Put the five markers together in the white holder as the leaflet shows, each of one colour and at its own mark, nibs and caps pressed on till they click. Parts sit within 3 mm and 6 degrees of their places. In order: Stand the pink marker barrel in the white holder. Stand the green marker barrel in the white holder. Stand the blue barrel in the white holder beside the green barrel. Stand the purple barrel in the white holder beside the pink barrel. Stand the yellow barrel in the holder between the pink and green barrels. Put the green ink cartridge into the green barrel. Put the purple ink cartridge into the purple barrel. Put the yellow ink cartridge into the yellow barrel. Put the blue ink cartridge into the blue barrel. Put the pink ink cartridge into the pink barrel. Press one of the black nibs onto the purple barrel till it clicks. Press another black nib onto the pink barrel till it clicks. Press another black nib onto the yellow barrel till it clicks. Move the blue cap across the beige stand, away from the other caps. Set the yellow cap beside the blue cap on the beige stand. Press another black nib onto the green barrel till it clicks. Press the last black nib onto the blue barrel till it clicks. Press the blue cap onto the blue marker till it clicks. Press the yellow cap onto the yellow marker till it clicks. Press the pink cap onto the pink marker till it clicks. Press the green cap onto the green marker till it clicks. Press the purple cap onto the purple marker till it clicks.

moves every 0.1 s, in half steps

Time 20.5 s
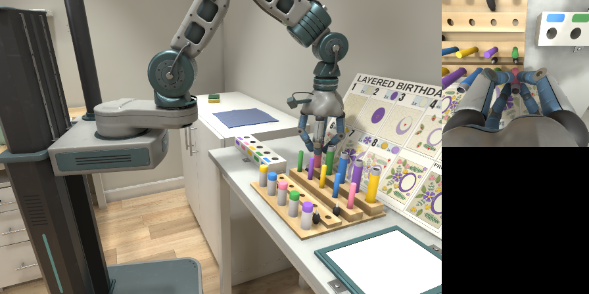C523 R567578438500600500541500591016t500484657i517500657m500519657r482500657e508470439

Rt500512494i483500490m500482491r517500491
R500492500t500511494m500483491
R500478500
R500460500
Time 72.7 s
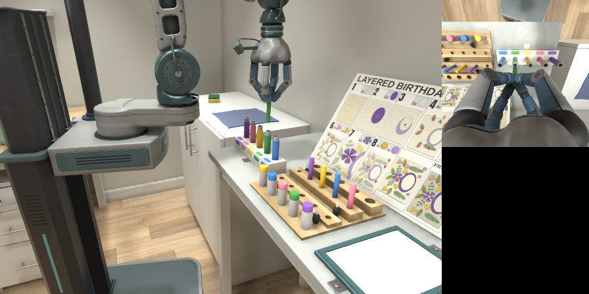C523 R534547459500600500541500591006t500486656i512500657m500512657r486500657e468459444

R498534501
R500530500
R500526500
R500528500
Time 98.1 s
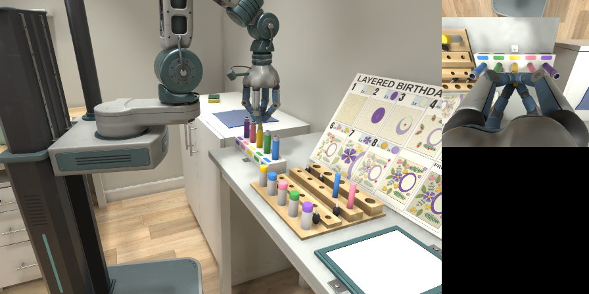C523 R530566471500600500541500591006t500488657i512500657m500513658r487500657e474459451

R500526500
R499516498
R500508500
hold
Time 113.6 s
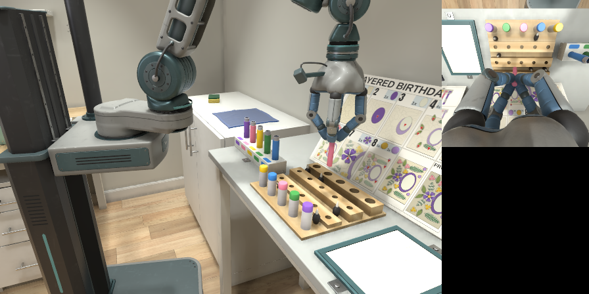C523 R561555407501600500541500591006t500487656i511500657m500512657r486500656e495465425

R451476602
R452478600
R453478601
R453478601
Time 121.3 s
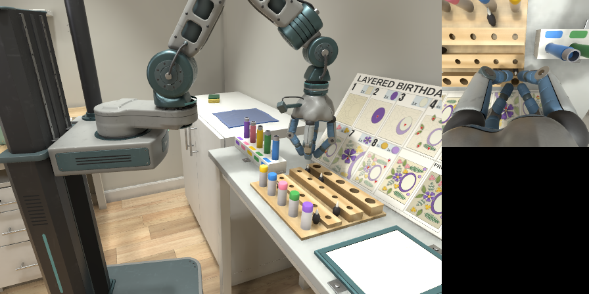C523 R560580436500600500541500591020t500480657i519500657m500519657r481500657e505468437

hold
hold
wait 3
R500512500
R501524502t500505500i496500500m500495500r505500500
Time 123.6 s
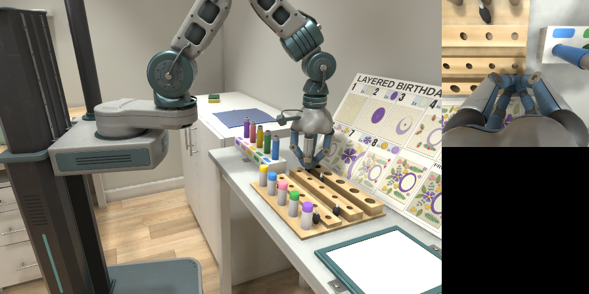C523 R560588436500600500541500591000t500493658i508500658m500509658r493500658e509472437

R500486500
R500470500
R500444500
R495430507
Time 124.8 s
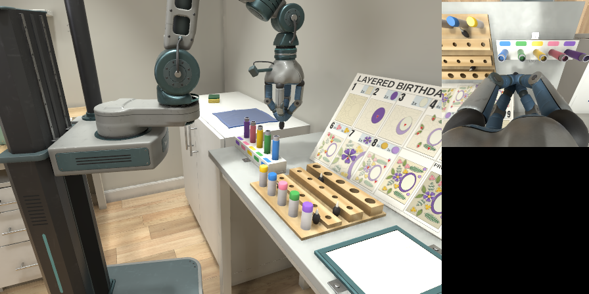C523 R543560461501600500541500591000t500493658i508500658m500509658r493500658e481460448

R444472586
R443474584
R442476585
R445480583
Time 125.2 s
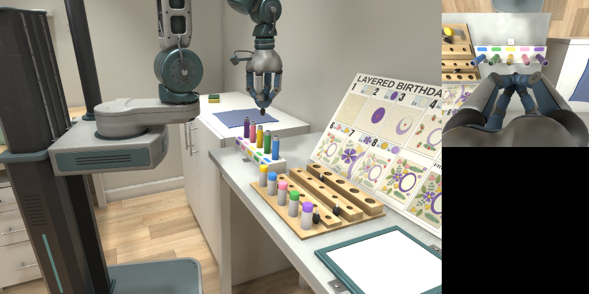C523 R531554479501600500541500591000t500493658i508500658m500509658r493500658e471459452

R450486575
R460496561
R471504543
R481510529
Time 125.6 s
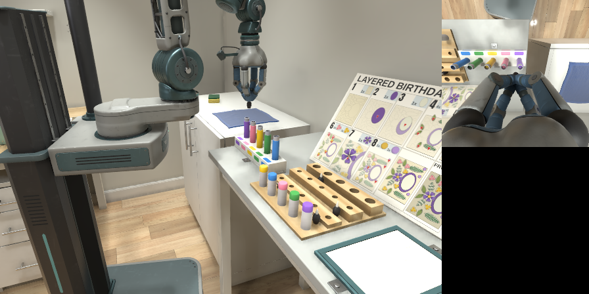C523 R522553492501600500541500591000t500493658i508500658m500509658r493500658e467459455

R490512515
R496510505
R498506501
R500504500
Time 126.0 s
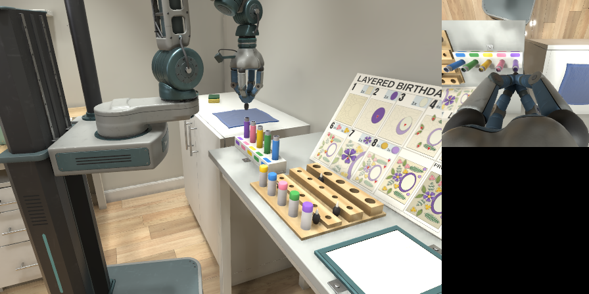C523 R521555494500600500541500591000t500493658i508500658m500509658r493500658e468459456

hold
hold
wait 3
R500502500i483501490m500480488r517501490
R500506500i483501490r517501490
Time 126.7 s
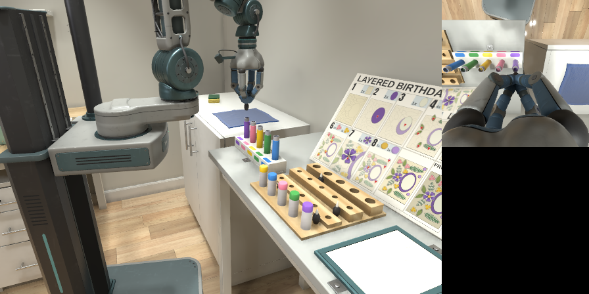C523 R521556494500600500541500591000t500493658i508500658m500509658r493500658e468459457

R502510499i483501490r517501490
R503512501i483501490r517501490
R503512501i483501490r517501490
R502512499i483501490r517501490
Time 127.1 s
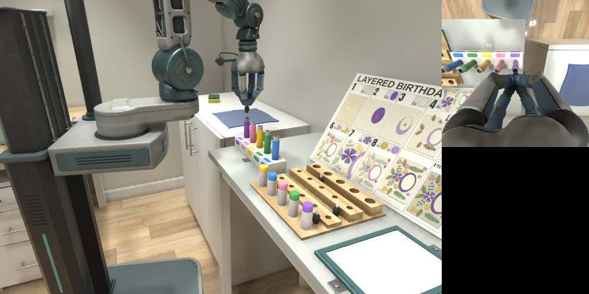C523 R521558494500600500541500591000t500493658i508500658m500509658r492500658e469459457

R502512499i483502490r517502490
R502510499i483502490r517502490
R500510500i483502490r517502490
R500510500i483502490r517502490
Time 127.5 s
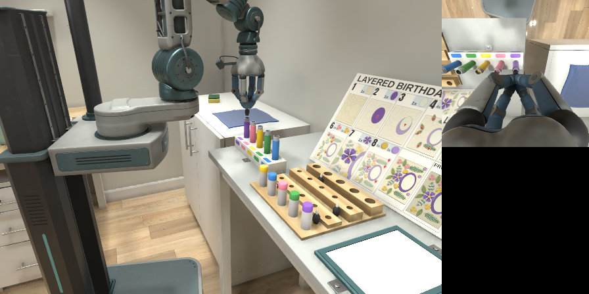C523 R521560494500600500541500591000t500493658i508500658m500509658r493500658e470459458

R500512500i483502490r517502490
R500512500i483502490r517502490
R500512500i483502490r517502490
R500512500i483502490m501479487r517502490
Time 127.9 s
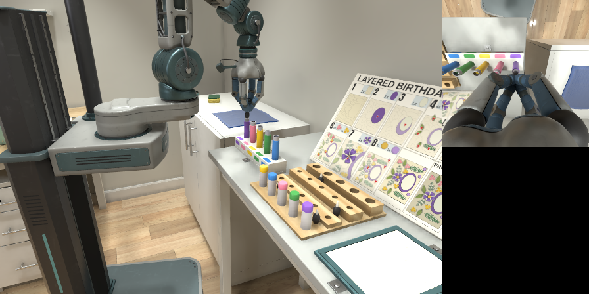C523 R522563494500600500541500591000t500493658i508500658m500509658r493500658e472459459

R500512500i483502490m501479487r517502490
R500510500i483502490m501479487r517502490
R499514498i483502490m501479487r517502490
R499518498i483502490m501479487r517502490
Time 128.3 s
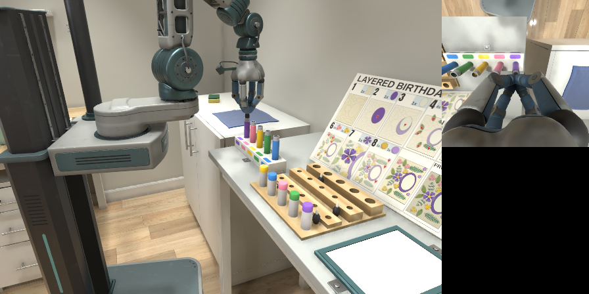C523 R522564494501600500541500591000t500493658i508500658m500509658r492500658e472459460

R499520498i483502490m501479487r517502490
R500500500500500500500i482500489m500481488r519500488
R500500500
hold
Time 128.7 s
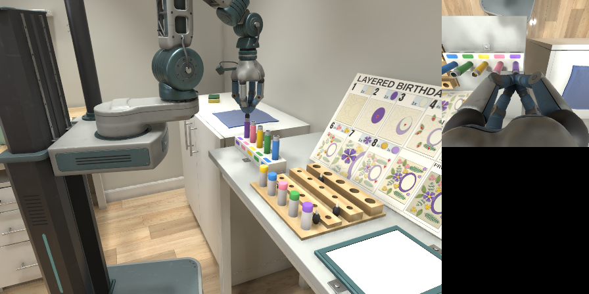C523 R522564494501600500541499591000t500493658i508500658m500509658r493500658e472459459

hold
hold
hold
R500500500
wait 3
R500500500
hold
Rr518500488
Rt500512493i483500489m500482488r517500488
Ri484500489r516500489
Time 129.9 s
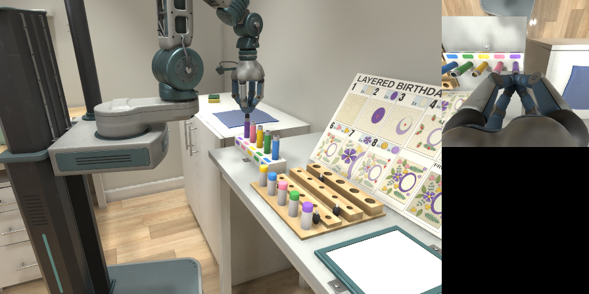C523 R522564494501600500541500591000t500493658i508500658m500509658r493500658e472459459

Rt500505496i493500495m500492495r507500495
Rt500497500i503500500m500502500r498500500
Rt500495500i505500500m500505500r495500500
Rt500493500i507500500m500507500r493500500
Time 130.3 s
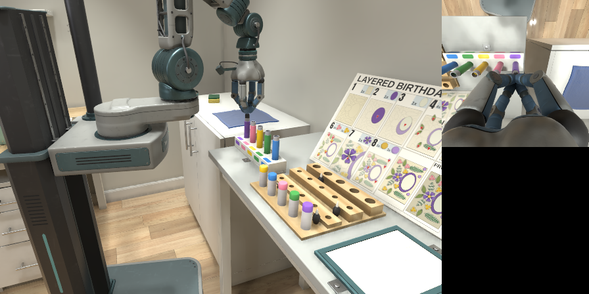C523 R522564494501600500541500591002t500490658i511500657m500511658r490500657e472459459

Rt500489500i511500500m500511500r489500500
Ri508500500m500508500
Rt500496500i504500500m500504500r495500500
Ri500500501m500499500r499500500
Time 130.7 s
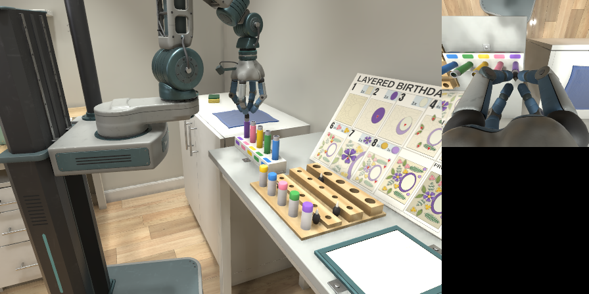C523 R522564494501600500541499591019t500481658i519500658m500519658r481500657e472459459

Rt500502500i498500500r501500500
Ri498500500r502500500
Rm500498500
Rt500501500i499500500
Ri499500500r501500500
hold
Rt500501500i499500500m500499500r501500500
Ri499500500r501500500
hold
R500498500
R501490497
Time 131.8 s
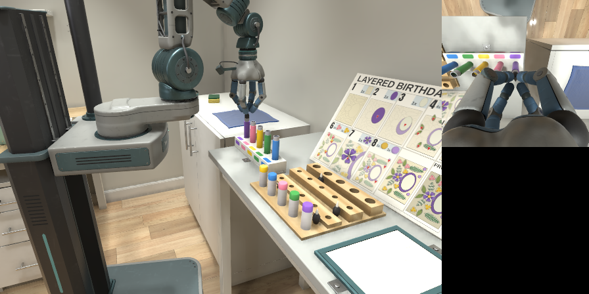C523 R522564494501600500541500591014t500483658i517500657m500517658r483500657e472459459

R503480494
R512472480
R523470462499500503500t500497500i503500500m500503500r497500500
R537482439
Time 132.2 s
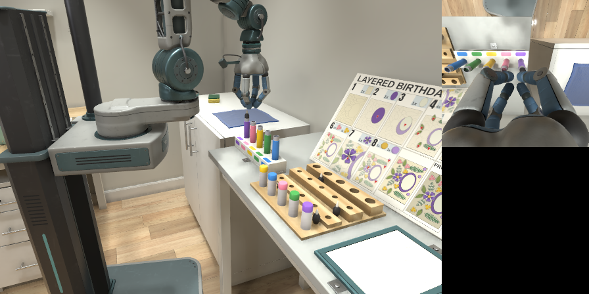C523 R525558489500600500541500591017t500482658i518500657m500518658r482500657e470459456

R548496421
R554510411
R554518408
R554522408
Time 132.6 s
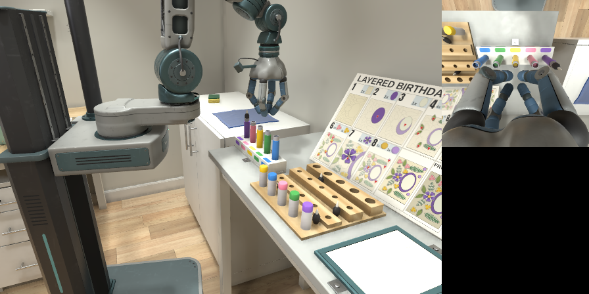C523 R536561470499600500541500591020t500480658i520500657m500519658r480500657e476459451

R554524408
R555526410
R554526411
R554526411
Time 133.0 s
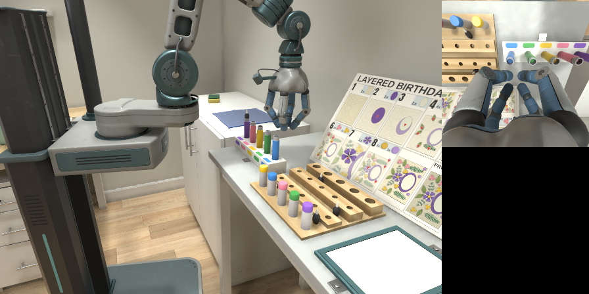C523 R548566451499600500541500591020t500480658i520500657m500519658r480500657e487461445

R554526411
R554528411
R553530414
R548532421
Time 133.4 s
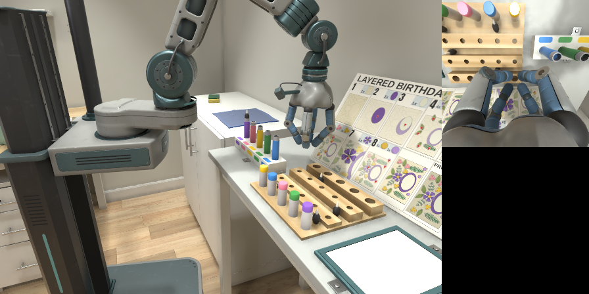C523 R559572433499600500541500591020t500480658i520500657m500519658r480500657e499465437

R540532432
R529530450
R520528466
R511522483
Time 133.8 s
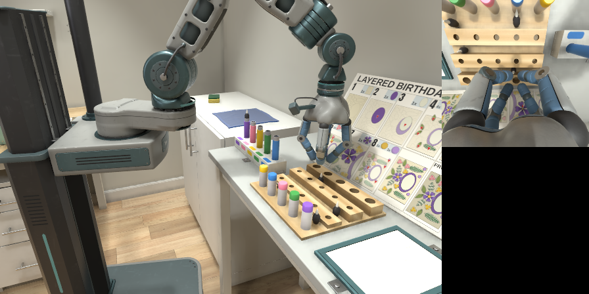C523 R565579423499600500541500591020t500480658i520500657m500519658r480500657e507470431

R505516493
R502510499
R500504500
hold
R500500500
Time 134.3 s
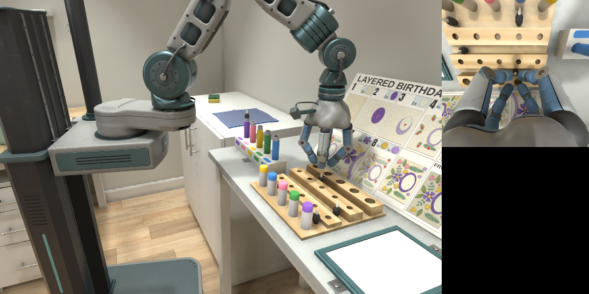C523 R565580422500600500541500591020t500480658i520500657m500519658r480500657e508472430

hold
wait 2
R500510500
R500522500t500506500i495500500m500494500r505500500
R501528502
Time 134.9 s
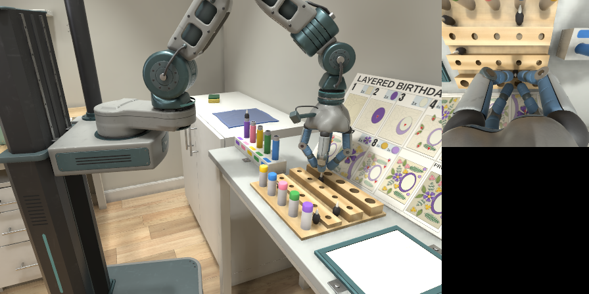C523 R565583422500600500541500591015t500483658i518500657m500517658r482500658e509472430

R500528500t500506499i495500500m500494499r505500500
R500524500t500506499i495500500m500494499r505500500
R498520501t500505500i495500500m500494500r505500500
R500512500t500504500i495500500m500495500r505500500
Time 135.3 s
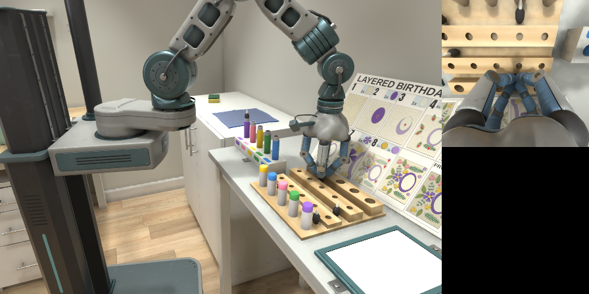C523 R565588422500600500541500591003t500489658i513500658m500511658r487500658e512475429

R500506500t500505500i494500500m500494500r506500500
Rt500505499i493500499r507500499
Rt500504498i494500497m500494497r506500497
Rt500508495i487500493m500487493r513500493
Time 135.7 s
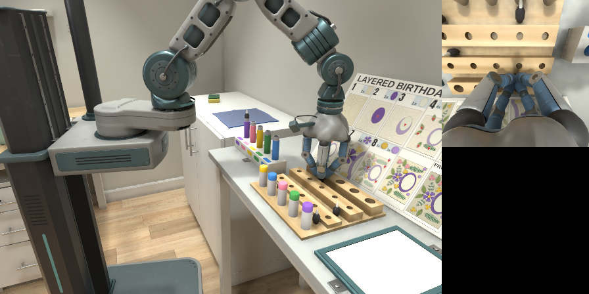C523 R565588422500600500541500591001t500490659i512500659m500510659r488500659e512475429

Rt500512493i482500489m500481489r519500489
Rt500513493i480500488m500480488r520500488
R500500500t500510495i486500492m500484491r513500493
R500498500t500511494i486500491m500483489r514500491
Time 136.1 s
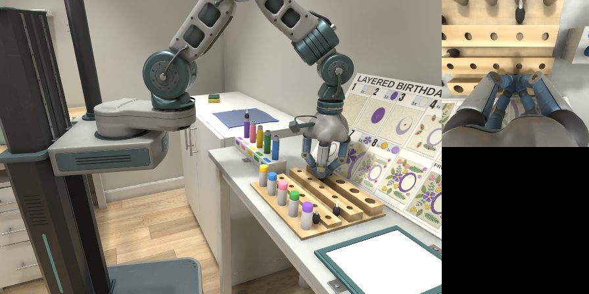C523 R565588422500600500541500591000t500492657i508500657m500508658r492500657e512475429

R500496500i485500491m500482489
R500494500
R500490500
R500486500
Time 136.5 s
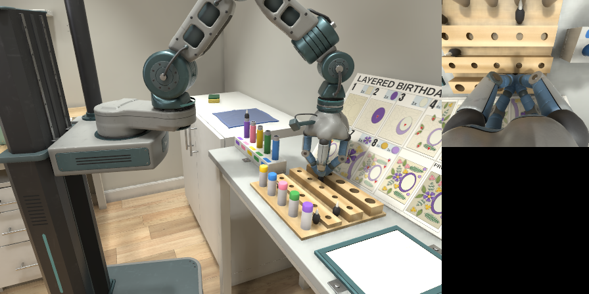C523 R565587422500600500541500591000t500492657i508500657m500508658r492500657e512474429

R500470500
R498446501
R494430510
R484430525
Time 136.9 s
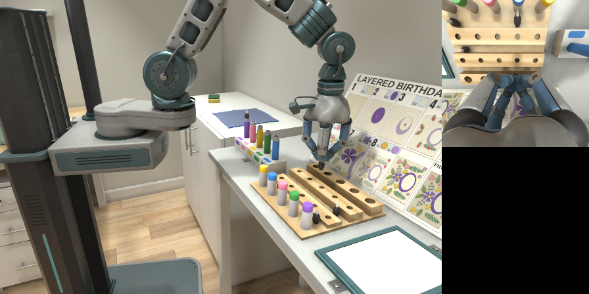C523 R564575424500600500541500591000t500492657i508500657m500508658r492500657e506470431

R472438545500500500500
R460444563
R449452576
R445460583
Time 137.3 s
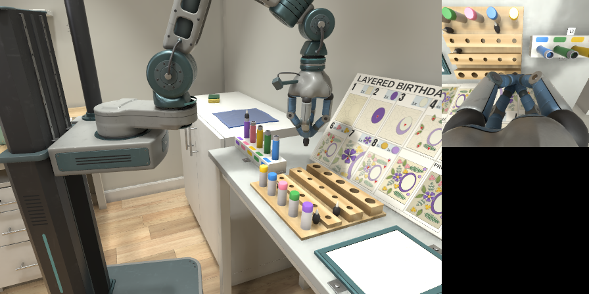C523 R555564437501600500541500591000t500492657i508500657m500508658r492500657e494463437

R444466586
R443470586
R443472586t500512493r513500492
R443474586
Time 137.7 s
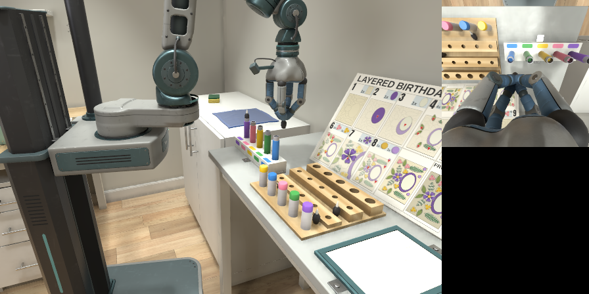C523 R543558455501600500541500591000t500492657i508500657m500508658r492500657e481460444

R443474586
R444476588
R446480585
R450486575
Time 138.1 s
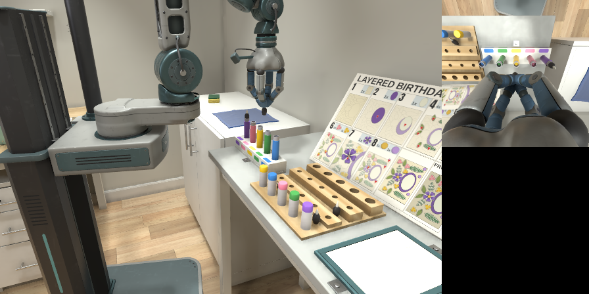C523 R532553473501600500541500591000t500492657i508500657m500508658r492500657e470459449

R459494562
R469504547
R481512531i486500492m500481488r513500493
R490514515
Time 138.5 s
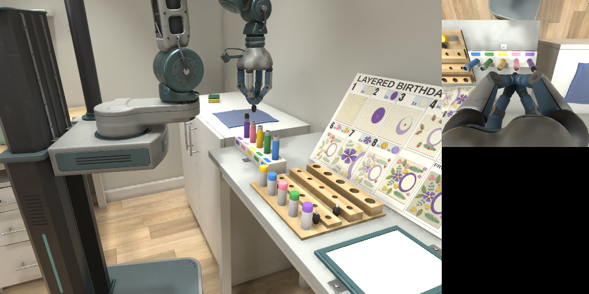C523 R526554482500600500541500591000t500492657i508500657m500508658r492500657e467459451

R497510506
hold
R500502500
hold
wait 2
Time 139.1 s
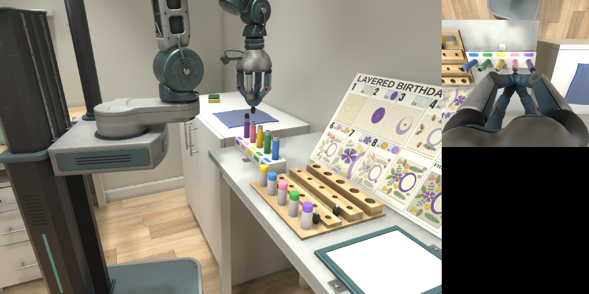C523 R525555483500600500541500591000t500492657i508500657m500508658r492500657e468459452

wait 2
R500504500
R500508500
R500510500
R501510502
